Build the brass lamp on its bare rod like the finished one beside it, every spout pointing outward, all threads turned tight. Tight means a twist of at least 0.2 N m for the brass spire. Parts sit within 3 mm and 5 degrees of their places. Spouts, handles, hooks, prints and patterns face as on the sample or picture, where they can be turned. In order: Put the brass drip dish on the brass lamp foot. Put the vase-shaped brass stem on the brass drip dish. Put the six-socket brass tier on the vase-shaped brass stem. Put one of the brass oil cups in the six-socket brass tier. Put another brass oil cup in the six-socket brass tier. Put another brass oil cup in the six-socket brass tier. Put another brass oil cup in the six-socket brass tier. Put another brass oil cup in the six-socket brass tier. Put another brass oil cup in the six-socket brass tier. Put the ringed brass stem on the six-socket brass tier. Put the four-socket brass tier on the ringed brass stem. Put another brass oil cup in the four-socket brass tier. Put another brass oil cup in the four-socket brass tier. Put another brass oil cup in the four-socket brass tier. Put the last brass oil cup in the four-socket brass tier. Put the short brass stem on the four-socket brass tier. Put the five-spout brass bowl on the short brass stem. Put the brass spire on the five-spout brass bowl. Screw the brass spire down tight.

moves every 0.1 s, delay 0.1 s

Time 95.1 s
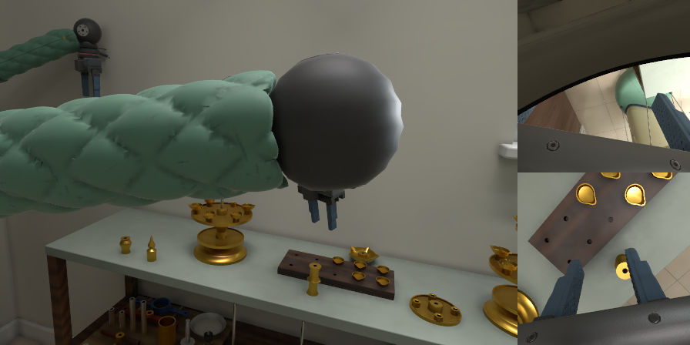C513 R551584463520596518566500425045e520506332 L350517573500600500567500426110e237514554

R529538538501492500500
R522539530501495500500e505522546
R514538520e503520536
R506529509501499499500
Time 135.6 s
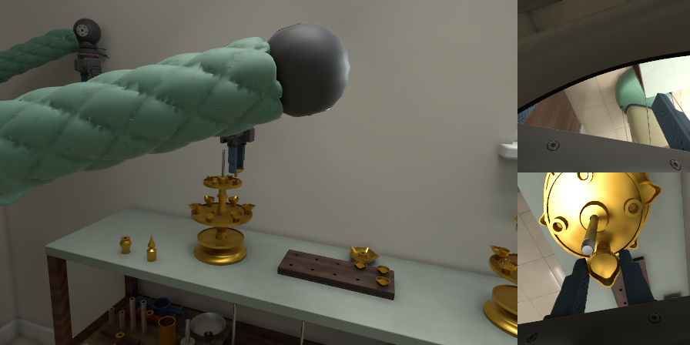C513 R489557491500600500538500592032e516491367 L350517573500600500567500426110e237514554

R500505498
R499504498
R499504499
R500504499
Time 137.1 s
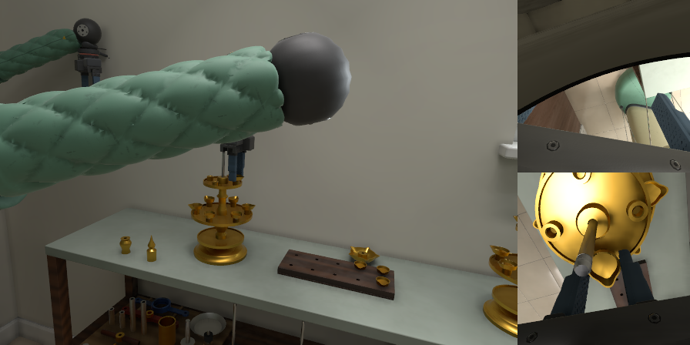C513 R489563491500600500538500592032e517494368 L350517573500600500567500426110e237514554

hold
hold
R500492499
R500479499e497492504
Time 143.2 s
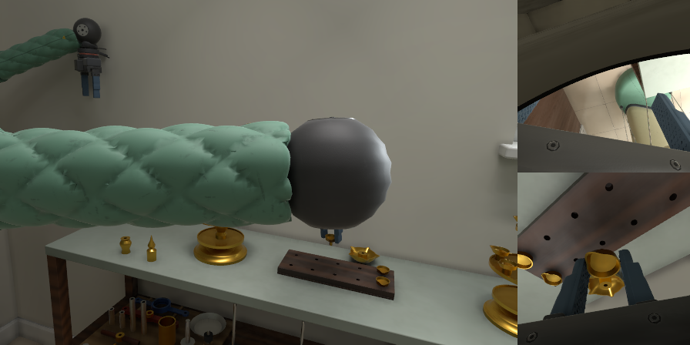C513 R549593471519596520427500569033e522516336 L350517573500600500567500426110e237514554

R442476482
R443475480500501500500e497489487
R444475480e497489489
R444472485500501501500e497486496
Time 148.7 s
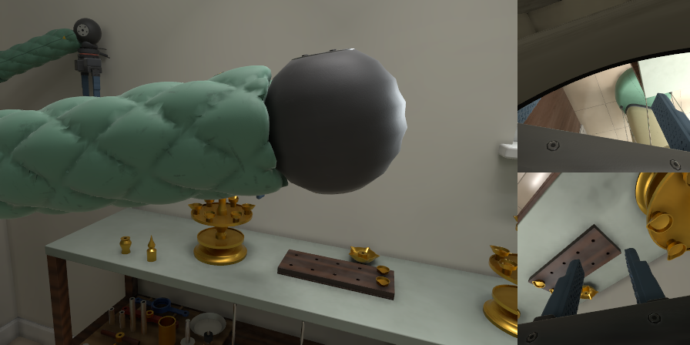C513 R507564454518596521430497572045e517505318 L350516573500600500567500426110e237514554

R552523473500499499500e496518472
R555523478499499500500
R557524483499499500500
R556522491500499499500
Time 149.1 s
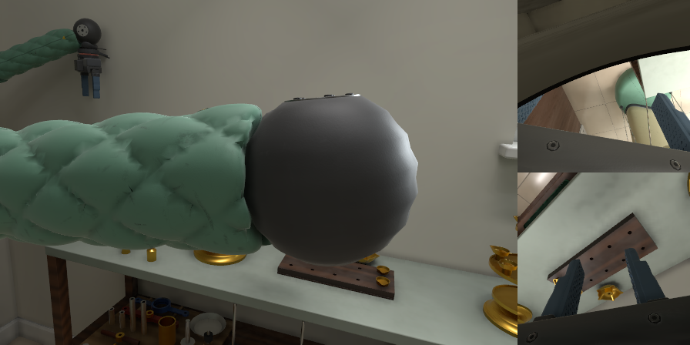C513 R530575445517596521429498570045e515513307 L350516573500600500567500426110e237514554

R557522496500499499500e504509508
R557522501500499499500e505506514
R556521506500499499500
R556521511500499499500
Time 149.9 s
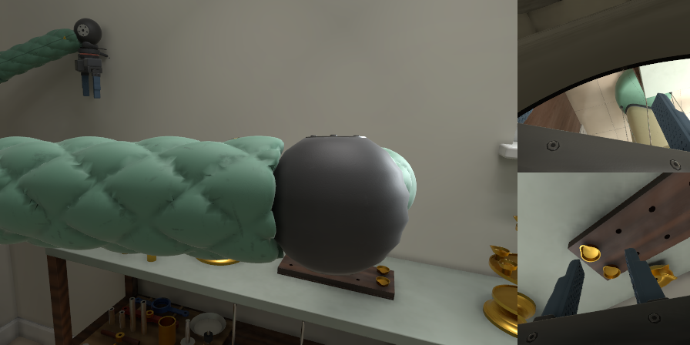C513 R579595450517596520427499568045e521519324 L350516573500600500567500426110e237514554

R531532511
R516528506500500498500
R505520502
R499509501
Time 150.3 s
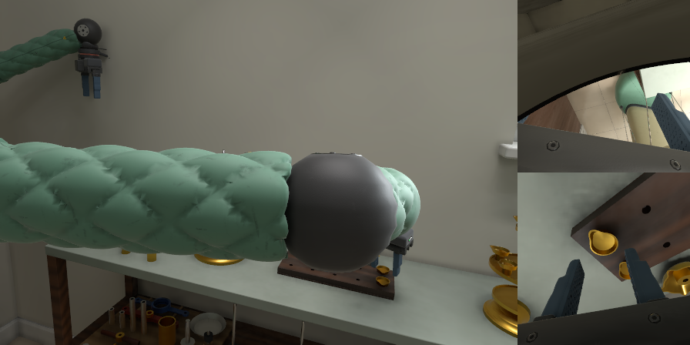C513 R588607453519596520427500568045e522525331 L351517573500600500567500426110e237514554

R499502500
hold
hold
hold
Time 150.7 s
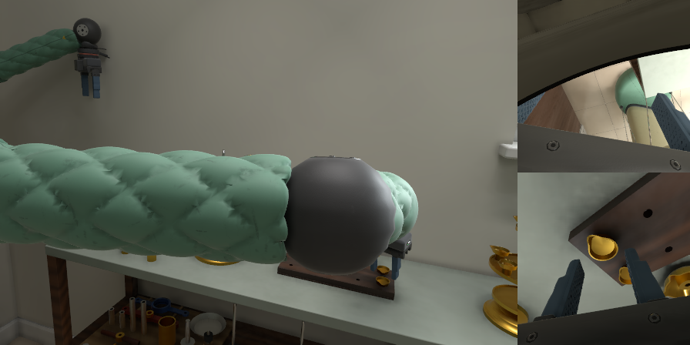C513 R587608454519596520427500568045e522525331 L350516573500600500567500426110e237514554

hold
R499504499
R499510499
R500513499
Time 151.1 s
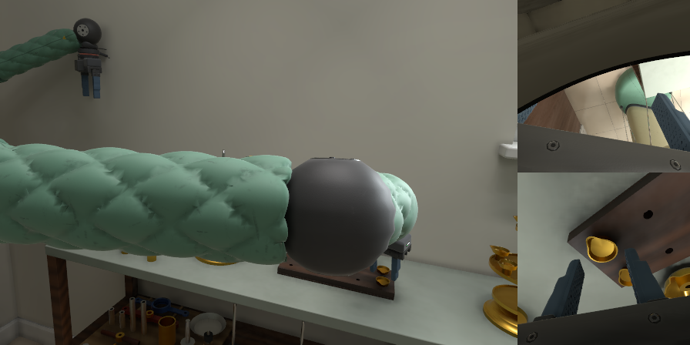C513 R587610454519596520427500568045e522526332 L350516573500600500567500426110e237514554

R500512499
R500508499e501504510
R500505499e501503510
Re501503509
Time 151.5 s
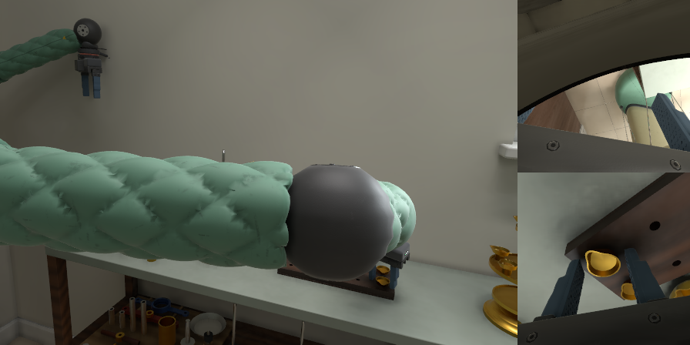C513 R587615454519596520427500568045e522527333 L350517573500600500567500426110e237514554

hold
R499498498500500501460
R499499498500500501460
R500499499500500500460
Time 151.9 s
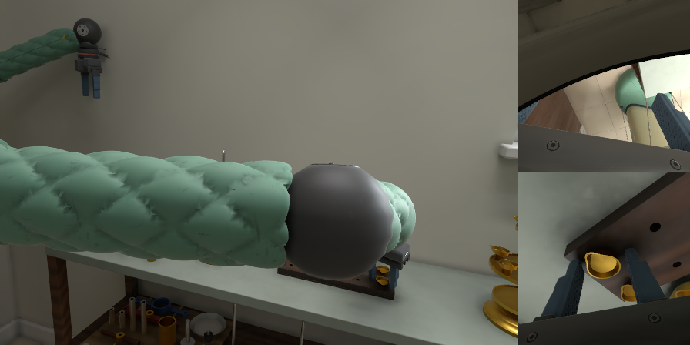C513 R587615454518596520427500568034e522528333 L350516573500600500567500426110e237514554

R500499499501500499466
hold
R500499499500500500500
hold
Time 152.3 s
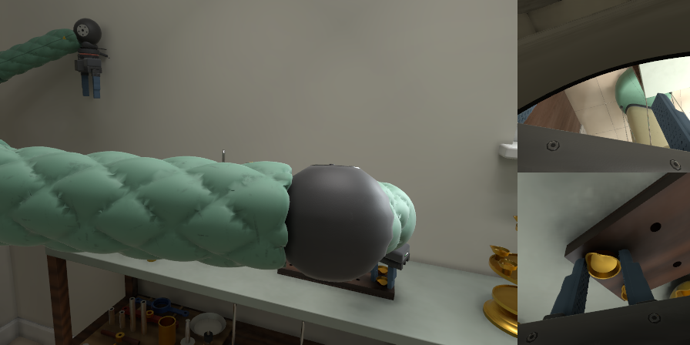C513 R587615454519596521427500568033e522528332 L350516573500600500567500426110e237514554

hold
hold
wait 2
R500496498
R500492498
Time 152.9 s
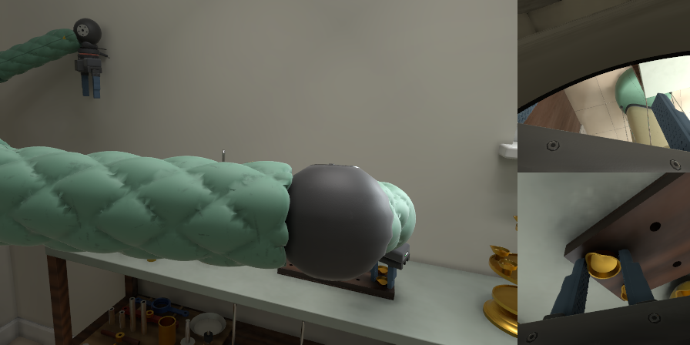C513 R587615454519596520427500568033e522528333 L350517573500600500567500426110e237514554

R499485499
R498478500500501500500
R490467503500505500500
R480459507500510501500
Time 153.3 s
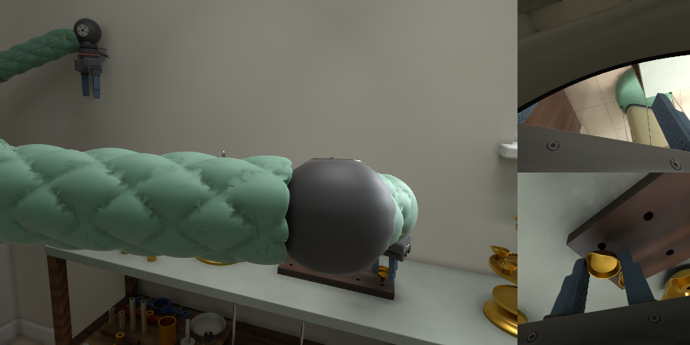C513 R586606454519596520429500570033e522524331 L350516573500600500567500426110e237514554

R469456512500519500500e499477509
R462460514500527500500e499475515
R463466514500531500500
R467472512500533501500
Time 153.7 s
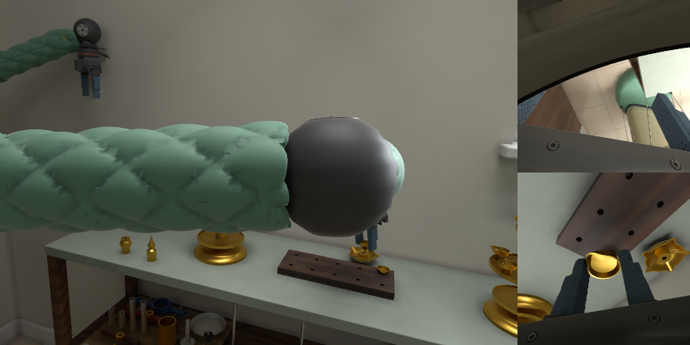C513 R572589460525596512458500591033e522514334 L350517573500600500567500426110e237514554

R468473512500534501500
R468473512500535500500
R468474512500535500500e498482532
R468473512500535500500
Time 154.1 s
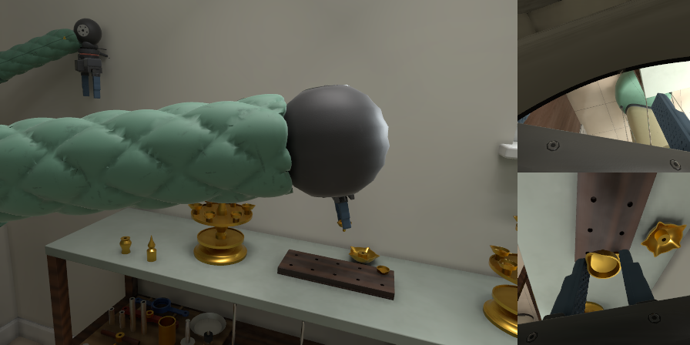C513 R558579466528596498507499600033e521507343 L350517573500600500567500426110e237514554

R468473512500534501500
R468475511500534501500
R468476512500534500500
R468476513500535500500
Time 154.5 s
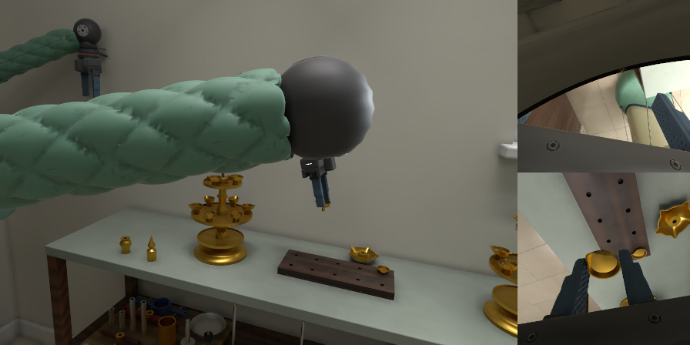C513 R545568472523596485555500584033e520500354 L350517573500600500567500426110e237514554

R468476514500534500500e494488536
R467477516500534500500e493488536
R467482519500534500500e492490537
R467488521500535500500
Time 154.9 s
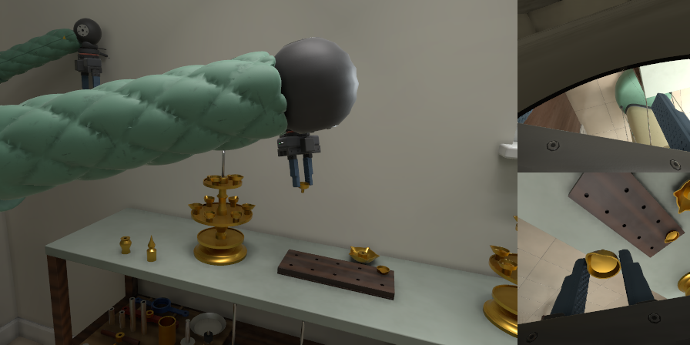C513 R531559480513596476588500547033e517494366 L350517573500600500567500426110e237514554

R466490521500535500500
R465490518500534501500
R463489517501534500500
R463489515501534500500e493496524
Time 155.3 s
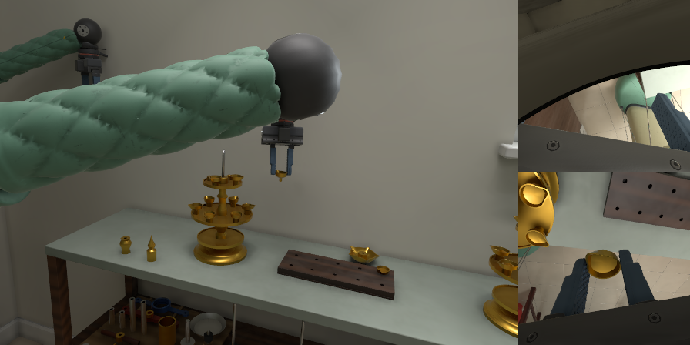C513 R516556489500596472600500498033e515492377 L350517573500600500567500426110e237514554

R461488515500535500500e492494523
R461487515500535500500e492494521
R457488517500533501500e492494520
R453489519500532501500
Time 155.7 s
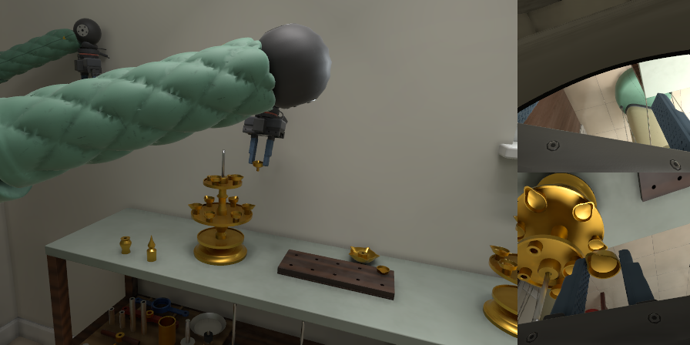C513 R499551497486596476586500450033e512488383 L350517573500600500567500426110e237514554

R453497519500526500500
R459507515500517500500
R476514508501509500500
R492515502
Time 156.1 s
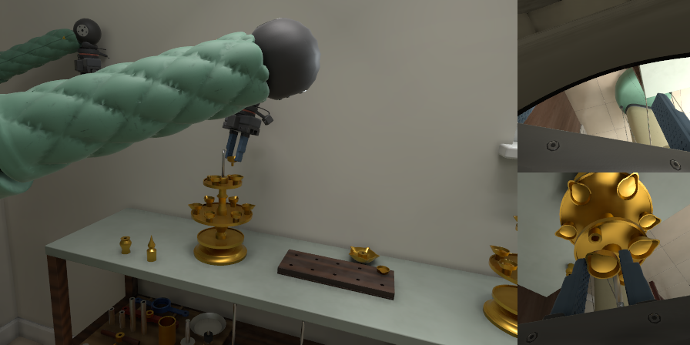C513 R483553504481596481569499428033e510487389 L350517573500600500567500426110e237514554

R501509498
hold
hold
hold
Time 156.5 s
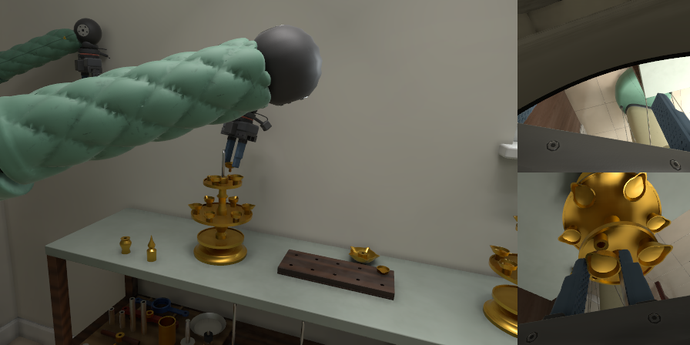C513 R483556504480596481569500427033e510488389 L350516573500600500567500426110e237514554

hold
hold
R500500498
R500502498500501500500
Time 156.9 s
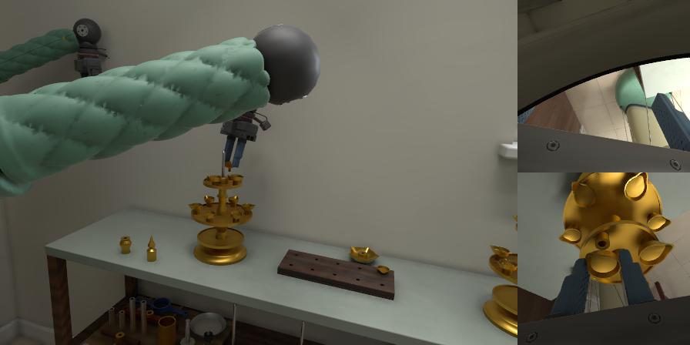C513 R483556504480596481569500428033e510488389 L350517573500600500567500426110e237514554

R500504499
R500505499499501500500
R500505499
R500504499
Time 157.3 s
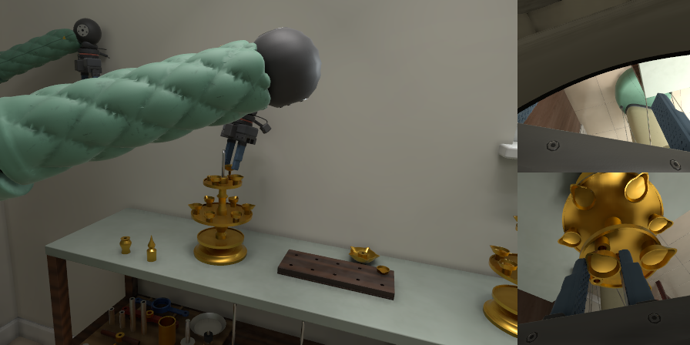C513 R483559505480596480568499427033e510490390 L350517573500600500567500426110e237514554

R500504498
R500504498
R500504498
R500504498
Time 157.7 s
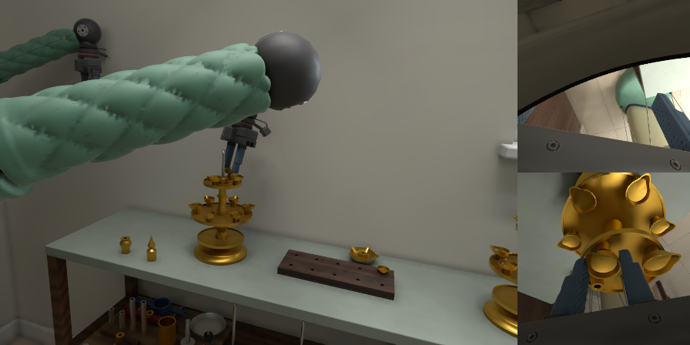C513 R483561505480596480568499427033e511491390 L350516573500600500567500426110e237514554

hold
hold
R500499499501500500510
R500499499501500500509
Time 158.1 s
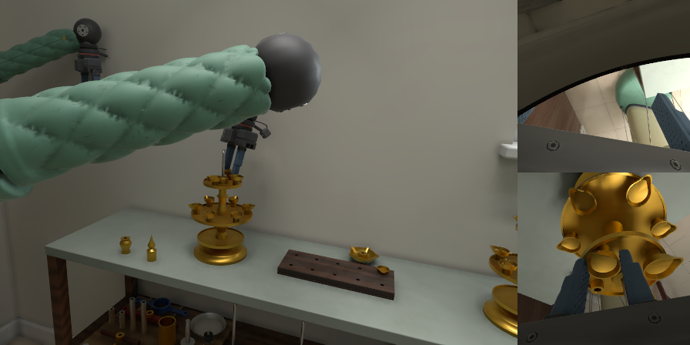C513 R483562505480596481568499427035e511491390 L350517573500600500567500426110e237514554

R500499498500500500500
hold
hold
R500491499
R500479498500500500503e495492506
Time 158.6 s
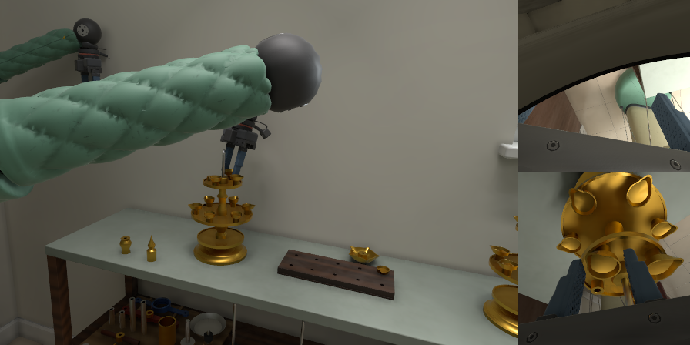C513 R483562505480596481568499427042e511491390 L350517573500600500567500426110e237514554

R511475494500499500500
R528480489501498500500
R544496484502497499500
R554511482502495498500
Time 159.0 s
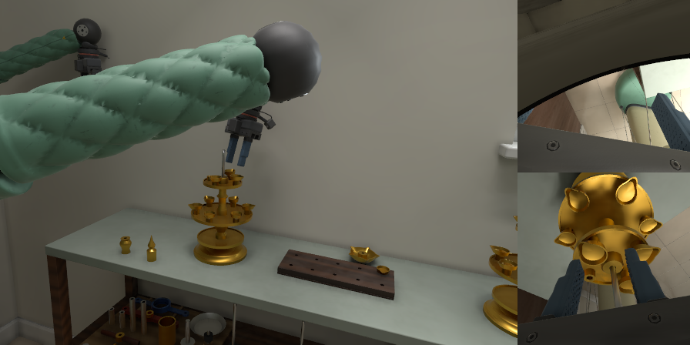C513 R491554502481596481569500428045e512488384 L350517573500600500567500426110e237514554

R558521481503493497500
R556523482503492497500e508516488
R555523482504492497500
R554523482504491497500
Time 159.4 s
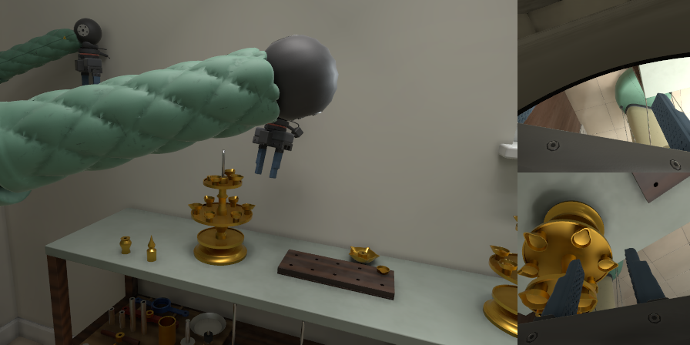C513 R515563494486598483576500435045e516495376 L351517573500600500567500426110e237514554

R556524481504491496500
R557524481504492496500
R557524481505492497500e506519493
R555523482505492498500e505518495
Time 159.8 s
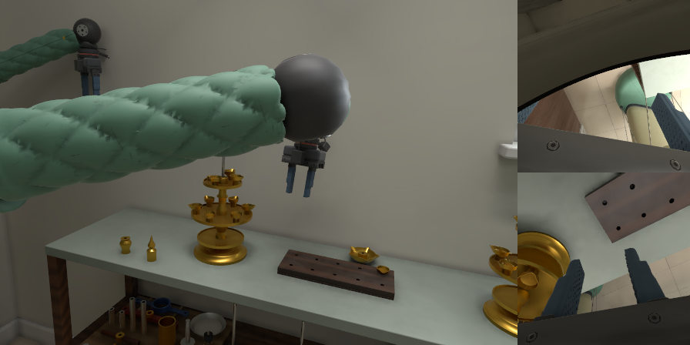C513 R539574486492599487584500445045e519502368 L350516573500600500567500426110e237514554

R556523482505491497500
R555524483504491497500
R554523483504492498500
R555524482505492498500
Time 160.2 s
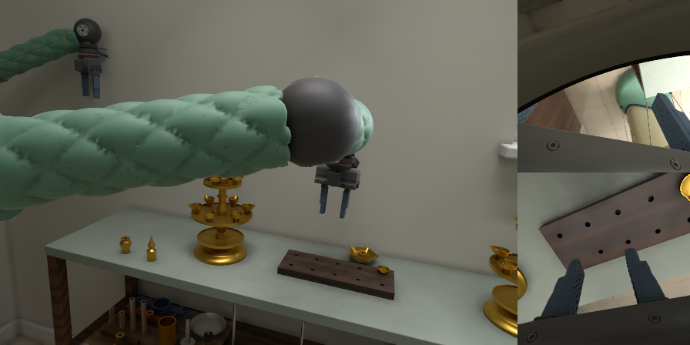C513 R563584479496600493590500457045e521510364 L350516573500600500567500426110e237514554

R554524482505493498500
R554525482504493498500e501522512
R544529486503495498500
R532533490502497498500
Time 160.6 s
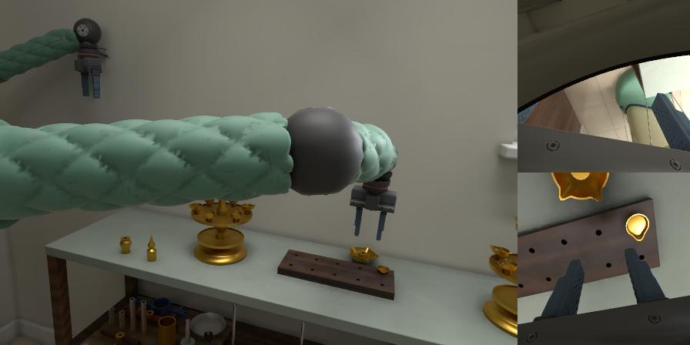C513 R586595471499600499594501466045e522518364 L350516573500600500567500426110e237514554

R518532494
R507523497
R501512499501500500500
hold
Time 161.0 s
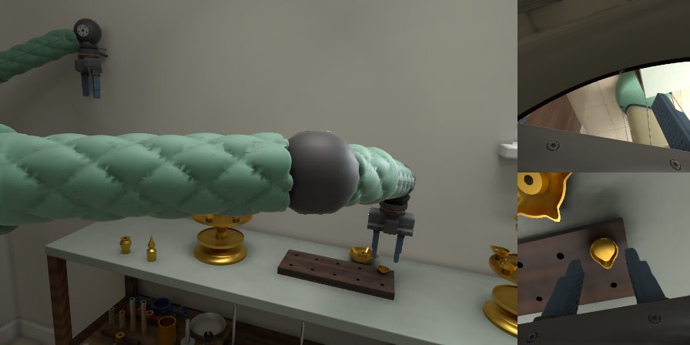C513 R593608469500600500595500468045e522525366 L350517573500600500567500426110e237514554

hold
hold
hold
hold
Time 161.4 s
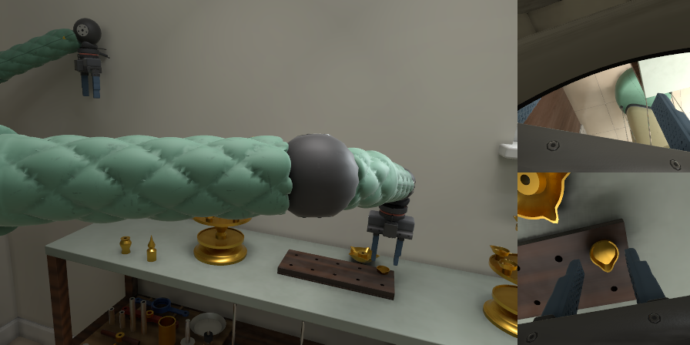C513 R592608469500600500595500468045e522525366 L350517573500600500567500426110e237514554

hold
R499499499
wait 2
R500500498
R500506498
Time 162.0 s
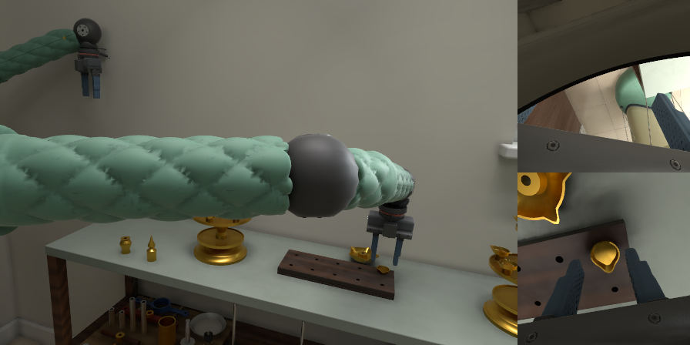C513 R592608469500600500595500468045e522525366 L350517573500600500567500426110e237514554

R500511498
R500514498
R500513498
R499510498
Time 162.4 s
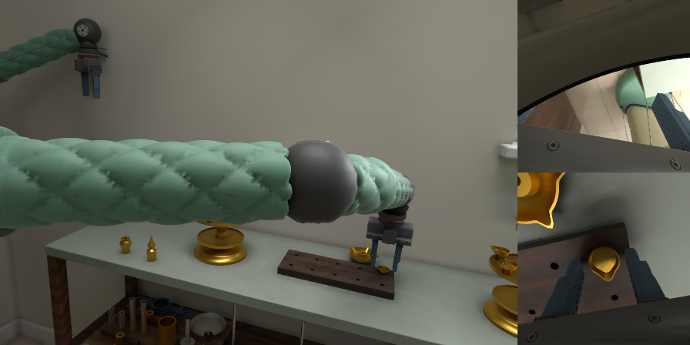C513 R593614469500600500595500468045e522528367 L350517573500600500567500426110e237514554

R499504499
R499500499
R500499499500500500460
R500499498500500500460
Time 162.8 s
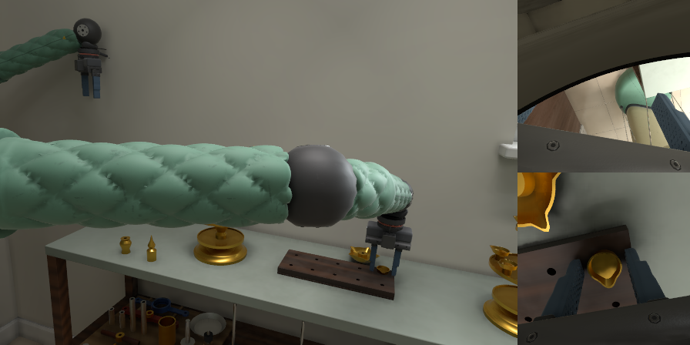C513 R592616469500600500595500468045e522529367 L350517573500600500567500426110e237514554

R500499498500500500460
R499499498500500500490
R499499499500500500490
R500499499500500500490
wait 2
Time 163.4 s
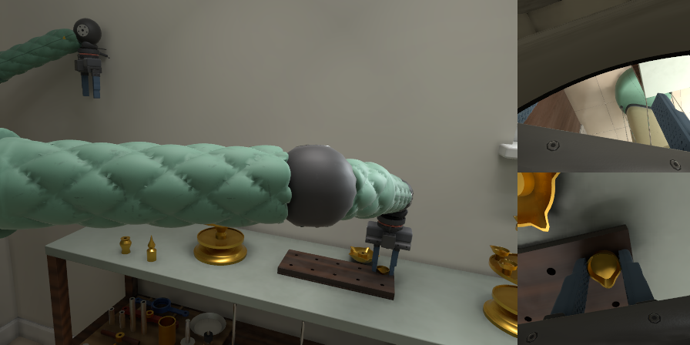C513 R592616469499600500595500468032e522529367 L350517573500600500567500426110e237514554

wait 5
R499496498
R499492498
R500486499
R498480499
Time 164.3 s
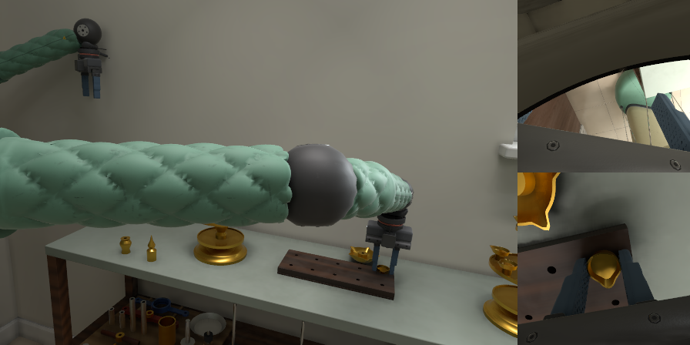C513 R592614469500600500595500468032e522527366 L350517573500600500567500426110e237514554

R489471499
R478463499
R463461500e500479489
R451464500e499477486
